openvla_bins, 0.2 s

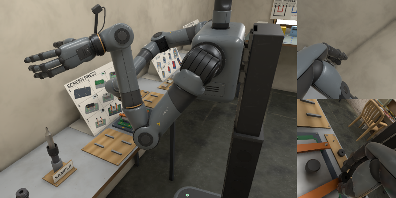R -60 91 1249, 3 87 48, 100 -7 7, 22, tips 17 27 124, 25 64 125, 6 66 124, -13 40 67. L -295 -129 664, -93 2 36, 28 -60 75, 96, tips 17 13 122, 29 -106 123, 6 -107 125, -18 -107 121. Base. Camera 1545, -3 -88 -48

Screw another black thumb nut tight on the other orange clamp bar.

129 128 128 130 170 151 52 128 127 128 128 128 129 128 126 128 128 128 128 128 128 128 128 128 128 255 128 128 128 128 128 128 128 128 128 128 128 128 128 128 128
